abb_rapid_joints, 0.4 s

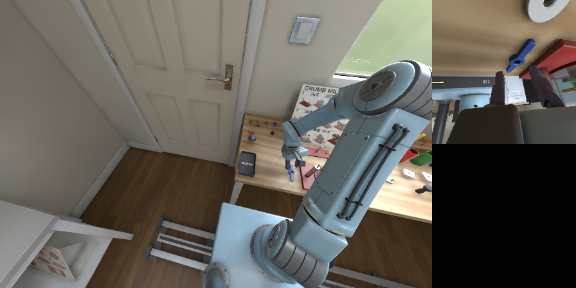R joints 21 37 23 123 -49 61 -16, 404 -61 44, -40 -21 -89, 46 -89 1, 40. Torso joints 461. Base. Camera 12 201 660, 58 14 -80, 23 -97 0
MoveAbsJ [20.6,37.2,22.9,123.1,-49.3,61.1,-15.6], vmax, fine, tool0;
g_MoveTo 39.7;
Set_torso [461.1];
Set_base [0.0,0.0,0.0];

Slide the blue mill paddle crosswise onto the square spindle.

MoveAbsJ [21.0,37.7,22.2,123.8,-49.7,59.6,-14.9], vmax, fine, tool0;
